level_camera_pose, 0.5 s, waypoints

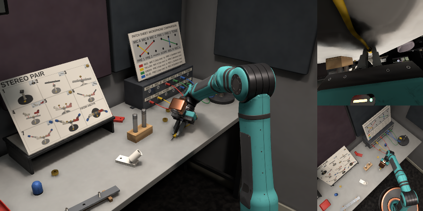R 81 774 1256, -41 62 -67, 85 -1 -53, 13. Base. Camera 790, 0 45 90, 100 0 0
R520694564459562433585499447013 B500500500

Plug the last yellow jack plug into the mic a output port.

R519688565456563435583500444000
